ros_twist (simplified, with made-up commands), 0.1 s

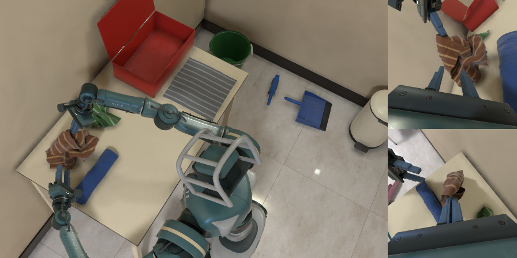R 649 47 214, 19 43 -88, 91 -41 0, 2. L 602 193 150, 60 -79 -13, -39 -14 -91, 39. Base. Camera -71 557 1758, 18 -44 -88, -87 -50 7

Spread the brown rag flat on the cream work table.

right_twist: {linear: {x: 0.000, y: 0.000, z: 0.000}, angular: {x: 0.00, y: 0.00, z: 0.00}}
right_gripper: {position: 0.004}
left_twist: {linear: {x: -0.031, y: -0.031, z: 0.002}, angular: {x: -0.51, y: 0.19, z: 0.44}}
left_gripper: {position: 0.036}
cmd_vel: {linear: {x: 0.000, y: 0.000}, angular: {z: 0.00}}
